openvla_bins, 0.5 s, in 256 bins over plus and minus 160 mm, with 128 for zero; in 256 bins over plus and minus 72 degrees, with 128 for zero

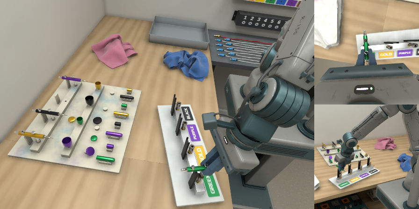R 120 150 479, -37 69 62, -13 -70 70, 11. Base. Camera 1341, 9 -71 -70

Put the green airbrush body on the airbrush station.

127 137 137 128 128 128 0 128 128 128
